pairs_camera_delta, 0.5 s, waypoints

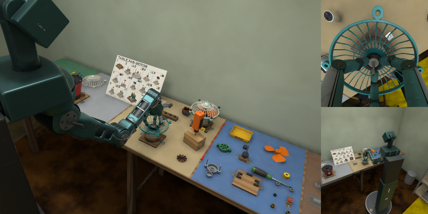R -40 100 1344, -8 82 56, -22 54 -82, 28, tips 0 -22 150, 19 11 150, -20 11 151. Base. Camera 1747, 7 -82 -56

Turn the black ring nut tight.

position x=+0 y=+3 z=+4 rotation rx=-0.1 ry=+0.8 rz=+0.6 grip=+28 thumb thumb_x=+0 thumb_y=-13 thumb_z=+3 index index_x=+12 index_y=+7 index_z=+3 middle middle_x=-12 middle_y=+8 middle_z=+2 | base forward=+0 left=+0 turn_left=+0.0
